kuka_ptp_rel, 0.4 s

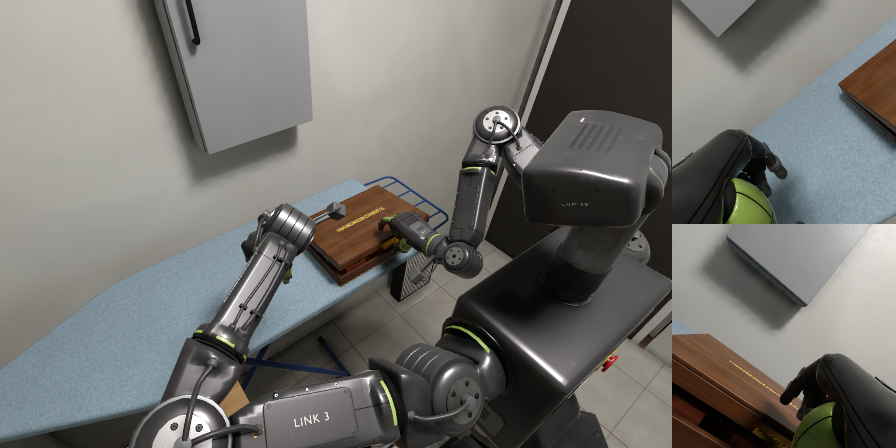R joints 110 8 -123 139 -155 110 -45, 414 -25 969, 63 1 -77, 77 1 63, 28, tips 15 17 124, 15 75 125, 7 44 74, -10 40 66, -21 39 59. L joints 140 71 -118 129 82 -76 59, 411 276 1053, 1 0 -100, -100 -2 -1, 29, tips 15 -16 124, 15 -77 125, 6 -43 74, -10 -40 66, -21 -39 60. Torso joints 362. Base. Camera -69 456 1626, 61 -41 -67, -57 -82 -1

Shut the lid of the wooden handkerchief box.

R: PTP_REL {A1 -1.89, A2 -0.78, A3 -2.02, A4 -0.56, A5 -1.80, A6 0.47, A7 1.49}
R: GRIP(25.0)
R: SET_thumb({thumb_x -0.2, thumb_y 1.2, thumb_z 0.1})
L: GRIP(29.6)
